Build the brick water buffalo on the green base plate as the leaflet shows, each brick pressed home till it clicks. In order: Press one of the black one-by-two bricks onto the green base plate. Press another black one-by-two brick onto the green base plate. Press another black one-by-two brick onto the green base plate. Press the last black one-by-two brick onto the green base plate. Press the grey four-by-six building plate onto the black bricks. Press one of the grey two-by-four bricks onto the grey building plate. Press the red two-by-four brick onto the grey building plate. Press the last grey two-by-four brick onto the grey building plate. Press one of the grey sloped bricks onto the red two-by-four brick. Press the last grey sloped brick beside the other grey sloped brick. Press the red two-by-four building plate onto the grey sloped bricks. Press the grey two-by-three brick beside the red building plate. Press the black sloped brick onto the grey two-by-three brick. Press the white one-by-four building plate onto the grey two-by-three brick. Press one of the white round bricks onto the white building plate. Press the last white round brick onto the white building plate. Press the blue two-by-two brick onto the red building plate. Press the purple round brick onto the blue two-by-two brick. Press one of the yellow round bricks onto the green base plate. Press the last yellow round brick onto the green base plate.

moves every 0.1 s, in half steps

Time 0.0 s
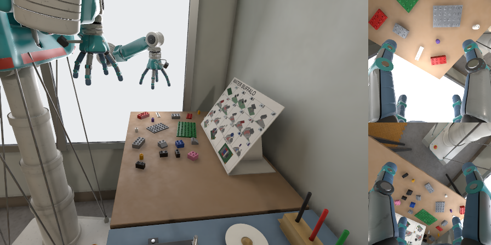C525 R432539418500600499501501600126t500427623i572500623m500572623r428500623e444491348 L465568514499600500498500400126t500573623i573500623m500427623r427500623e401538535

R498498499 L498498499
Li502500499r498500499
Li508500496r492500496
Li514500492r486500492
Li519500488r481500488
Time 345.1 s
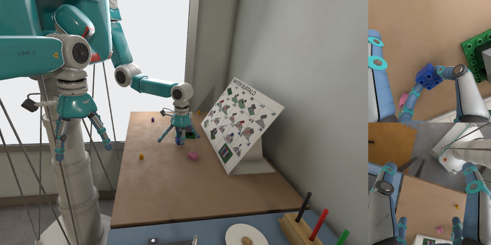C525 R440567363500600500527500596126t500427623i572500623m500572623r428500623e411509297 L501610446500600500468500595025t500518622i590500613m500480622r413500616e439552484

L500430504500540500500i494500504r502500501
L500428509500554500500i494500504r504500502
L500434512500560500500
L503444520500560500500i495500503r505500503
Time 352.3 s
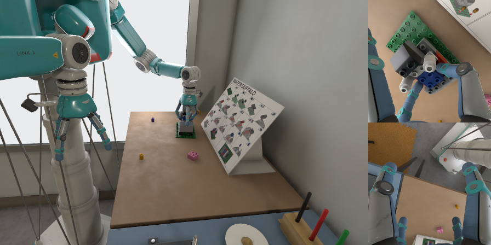C525 R440567363500600500527500596126t500427623i572500623m500572623r428500623e411509297 L508598480497600500600503503036t500524622i599500606m500475622r402500607e453541524

L496446503500488500500i499500501r500500501e497498505
L484432507500470500500t500501501m500499501r501500501e489500512
L469440519500456500500t500501501i498500502e471508518
L452462528500448500500t500501501r501500501
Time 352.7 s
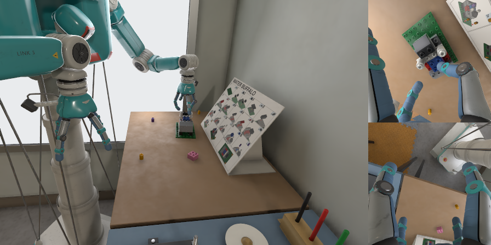C525 R440567363500600500527500596126t500427623i572500623m500572623r428500623e411508297 L505587482497600499597503522038t500525623i598500607m500474623r403500608e450541527

L443484532500446500500t500501500
L444496531500444500500e443508532
L447502530500444500500e444506531
L449504529501444498500e447504530
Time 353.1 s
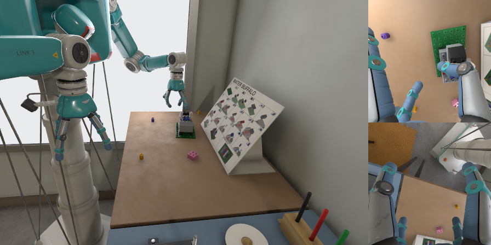C525 R440567363500600500527500596126t500427623i572500623m500572623r428500623e411508297 L491586489498600498576502565039t500526623i596500608m500474623r403500608e437544533

L449504526501444498500e446502527
L450504527500446500500
L450506527500446500500
L451506526502444501500
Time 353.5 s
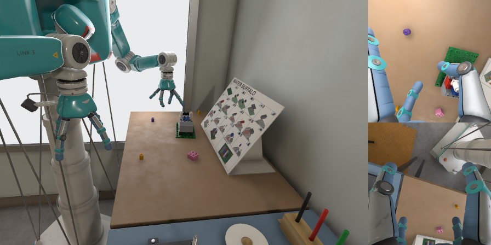C525 R440567363500600500527500596126t500427623i572500623m500572623r428500623e411508297 L481587495500600498543501590039t500526623i596500608m500474623r403500608e424545537

L449508526502444501500
L448510528500444500500
L447514530500444500500e420510483
L448524528502446501500
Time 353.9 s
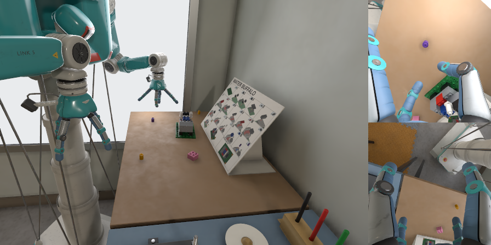C525 R440567363500600500527500596126t500427623i572500623m500572623r428500623e411509297 L469590501500600499502501600039t500526623i596500608m500474623r403500608e408547535

L455536523502450501500
L470546517500456500500
L483548511500468500500
L493542505502478501500
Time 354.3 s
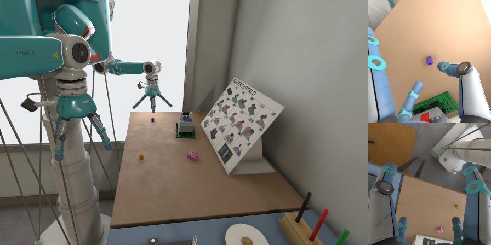C525 R440567363500600500527500596126t500427623i572500623m500572623r428500623e411509297 L463600505500600500473500596039t500526623i596500608m500474623r403500608e396548530

L497526501500488500500
L498510499
hold
L500498500
hold
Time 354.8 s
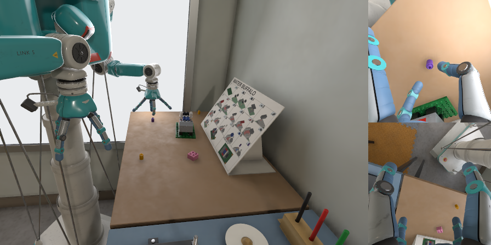C525 R440567363500600500527500596126t500427623i572500623m500572623r428500623e411509297 L463603505500600499470501595039t500526623i596500608m500474623r403500608e395549529

L500508500
L500526500503500499500
L500538500
L500536500
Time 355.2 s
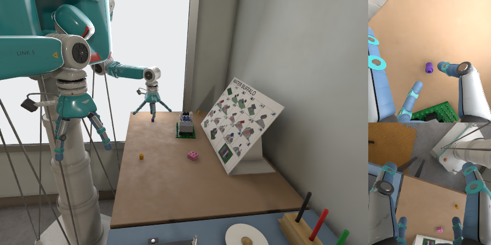C525 R440567363500600500527500596126t500427623i572500623m500572623r428500623e411509297 L463607505500600501470499595039t500526623i596500608m500474623r403500608e395549528

L500530500e501506487
L500522500
L500512500
hold
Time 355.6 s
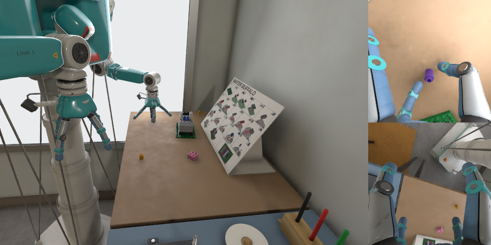C525 R440567363500600500527500596126t500427623i572500623m500572623r428500623e411509297 L464614505500600501470499595039t500526623i596500608m500474623r403500608e395550526

hold
hold
Lt500496500m500506500
hold
Lt500496500m500506499
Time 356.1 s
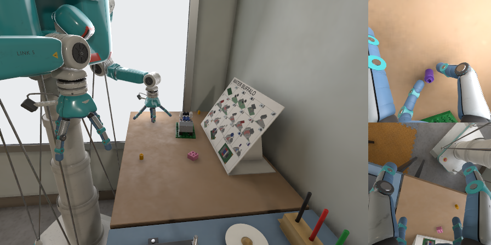C525 R440567363500600500527500596126t500427623i572500623m500572623r428500623e411509297 L464614505500600501470499595032t500523623i596500608m500478624r403500608e395550526

Lt500496500m500506499
Lt500496500m500505500
Lt500496500m500505500
Lt500496500m500505500
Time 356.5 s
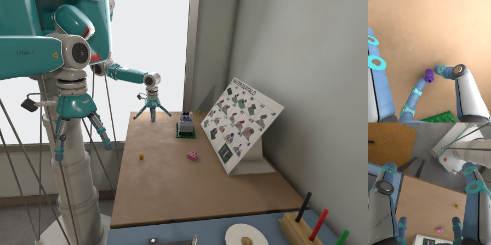C525 R440567363500600500527500596126t500427623i572500623m500572623r428500623e411509297 L464614505500600501470499595022t500518623i596500608m500484623r403500608e395550526

Lt500496500m500505500
Lt500496500m500505500
Lt500496500m500505500
Lt500496500m500505500
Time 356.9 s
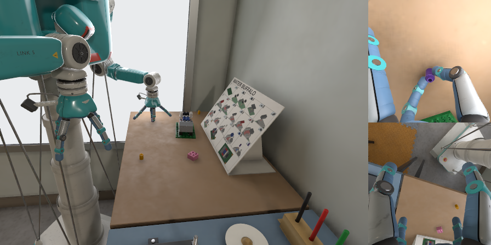C525 R440567363500600500527500596126t500427623i572500623m500572623r428500623e411509297 L464614505500600501470499595013t500514624i596500608m500488624r403500608e395550526

Lt500494497m500510495r501500501
Lt500483489i497500502m500526481r504500504
Lt500473479i495500504m500537465r505500504
L498486499t500471477i495500504m500538462r505500504
L498466499i495500504r505500504
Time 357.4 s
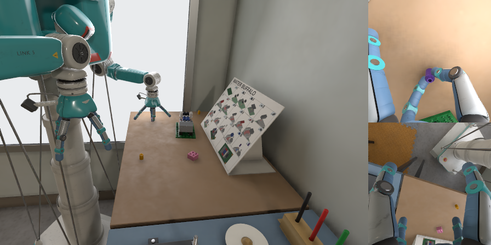C525 R440567363500600500527500596126t500427623i572500623m500572623r428500623e411509297 L463613504500600501470499595009t500512622i592500612m500490622r408500612e395550526

L504444497i495500504r505500504
L508426493i495500504m500538462r505500504
L526430482i494500504r506500504
L552454465i494500504r506500504
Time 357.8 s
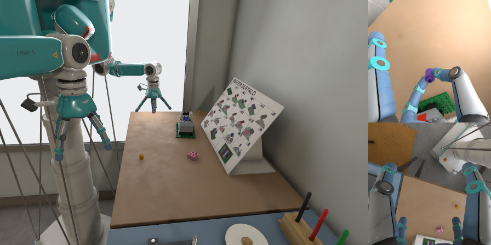C525 R440567363500600500527500596126t500427623i572500623m500572623r428500623e411509297 L466599502501600501470500595009t500512622i587500616m500490622r413500616e399550528

L575470464
L587476475499500502500i496500503r505500503e593514474
L592470492499502502500e594504479
L589460501498504499500i499500500r502500501
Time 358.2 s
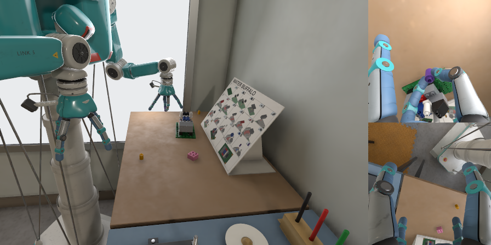C525 R440567363500600500527500596126t500427623i572500623m500572623r428500623e411508297 L484593497500600500470500595009t500512622i582500619m500490622r419500620e418553522

L585458495i502500498r501500501
L580464471
L569476449
L555488434r497500498
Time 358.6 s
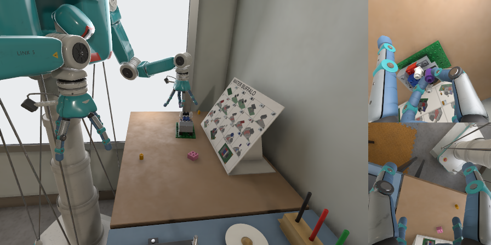C525 R440567363500600500527500596126t500427623i572500623m500572623r428500623e411508297 L502586491500600500471500596009t500512622i580500621m500490622r419500620e437550518

L541500434
L530510441
L521518459500500500500
L511526476
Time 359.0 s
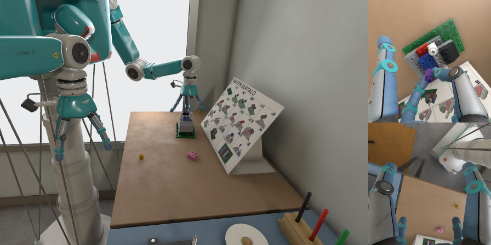C525 R440567363500600500527500596126t500427623i572500623m500572623r428500623e411508297 L509589479500600500471500596009t500512622i580500621m500490622r418500620e445549509

L504522493
L498510499
hold
hold
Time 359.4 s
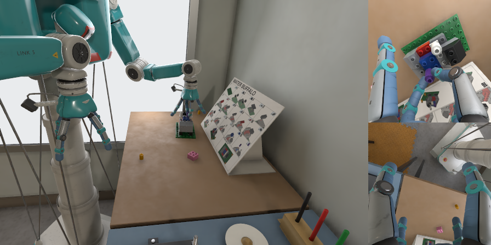C525 R440567363500600500527500596126t500427623i572500623m500572623r428500623e411508297 L510592478500600500471500596009t500512622i580500621m500490622r418500620e445549508

hold
L496500503496500491500
L492504502492500482500
L492506502493500487500
